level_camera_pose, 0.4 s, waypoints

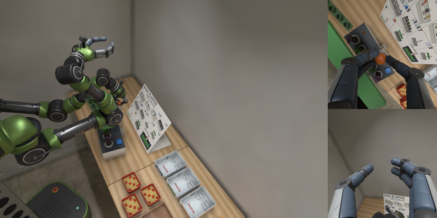R -202 454 833, 68 -8 73, 73 18 -67, 37, tips 0 -28 146, 12 26 147, -12 26 147. L -180 894 913, 1 96 27, 97 5 -24, 13, tips 0 14 144, 12 -15 146, -12 -17 146. Base. Camera 1221, 8 71 70, 99 -11 0
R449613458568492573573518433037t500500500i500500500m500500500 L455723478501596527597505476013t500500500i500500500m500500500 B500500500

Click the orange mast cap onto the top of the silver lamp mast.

Rt500499500 L455724478502596527597505476000t500477488i500520491m500522491
